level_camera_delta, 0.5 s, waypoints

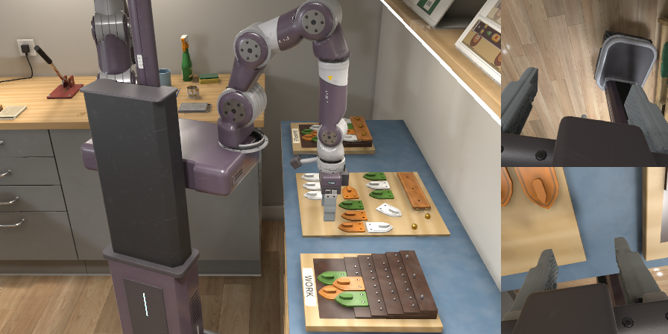R 185 750 1150, 0 100 0, -5 0 -100, 62. L -439 586 1734, 0 100 0, 92 0 -39, 94. Base. Camera 849, -1 47 88, 100 3 0

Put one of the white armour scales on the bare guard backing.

R490507693500502501500 L500501501500500500500 B500500500
